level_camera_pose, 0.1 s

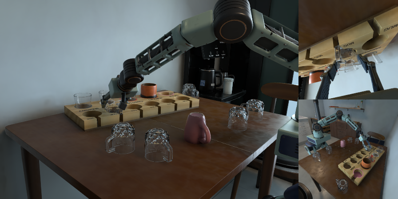R -145 298 1039, -34 60 72, -91 -2 -42, 74. Camera 373, 1 26 97, 100 -2 0
R464574510466560572409498458074

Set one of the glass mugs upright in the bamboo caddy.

R464575510466560572409498458084
